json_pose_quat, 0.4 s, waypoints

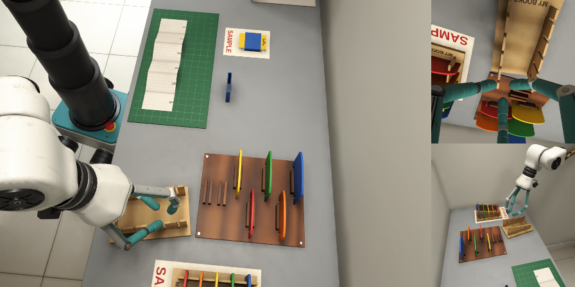R 521 -399 115, 33 20 -92, -8 98 18, 22, tips 0 -18 199, 15 9 199, -15 8 199. Base. Camera 649 -512 698, -13 42 -90, 94 33 2
{"arm": {"position": [0.521, -0.399, 0.115], "rotation": [0.170, -0.024, 0.980, 0.096], "gripper": 0.022, "thumb": [0.000, -0.018, 0.199], "index": [0.015, 0.009, 0.199], "middle": [-0.015, 0.008, 0.199]}, "base": [0.000, 0.000, 0.000]}

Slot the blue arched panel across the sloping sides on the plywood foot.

{"arm": {"position": [0.605, -0.332, 0.118], "rotation": [0.202, 0.230, 0.951, 0.041], "thumb": [0.000, -0.018, 0.200]}}
